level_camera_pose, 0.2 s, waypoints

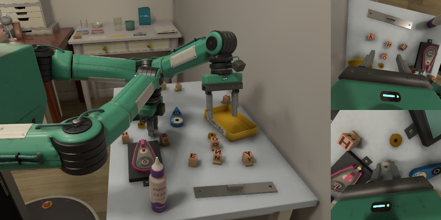R -57 538 769, 1 100 0, 32 0 95, 28. L 165 407 665, 4 94 -35, -99 -1 -14, 64. Base. Camera 560, -1 51 86, 100 2 0
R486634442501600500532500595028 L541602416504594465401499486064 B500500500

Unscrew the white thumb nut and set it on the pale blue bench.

R486635442501600500532500595000
